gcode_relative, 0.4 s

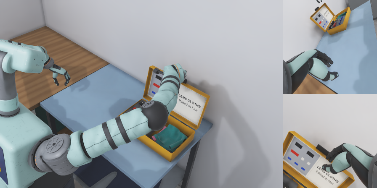R 709 -225 1085, 21 23 -95, 98 0 21, 17, tips 13 24 105, 18 54 105, 4 54 106. L 461 316 912, -5 -6 -100, -77 64 0, 26, tips 13 -20 105, 18 -59 105, 4 -59 105. Base. Camera -220 -754 1910, 60 47 -65, 65 -76 6

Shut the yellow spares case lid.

T1 G91 G1 X45.6 Y11.2 Z7.2 A1.4 B0.2 C0.3 S17.4
